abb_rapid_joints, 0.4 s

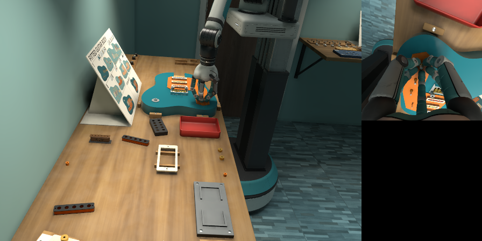R joints -58 53 93 0 34 99, 362 481 63, 0 0 -100, 75 -66 0, 19, tips 0 -18 147, 17 -5 146, 10 14 147, -10 14 146, -17 -6 147. Torso joints 830. Base. Camera 600 1634 600, -11 -87 -49, -99 9 7
MoveAbsJ [-57.8,53.0,92.9,-0.1,34.1,99.1], vmax, fine, tool0;
g_MoveTo 19.4;
Set_thumb [0.0,-18.2,146.9];
Set_index [16.8,-5.2,146.4];
Set_middle [10.3,14.0,146.6];
Set_ring [-10.4,14.3,146.5];
Set_little [-16.9,-5.8,146.7];
Set_torso [830.5];
Set_base [0.0,0.0,0.0];

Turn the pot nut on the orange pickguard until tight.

MoveAbsJ [-57.9,53.0,92.8,-0.1,34.1,50.4], vmax, fine, tool0;
g_MoveTo 19.6;
Set_thumb [0.0,-17.7,146.4];
Set_index [16.7,-5.4,146.4];
Set_middle [10.2,14.3,146.1];
Set_ring [-10.2,14.6,146.2];
Set_little [-17.0,-5.7,146.3];
Set_base [-0.2,0.1,0.0];
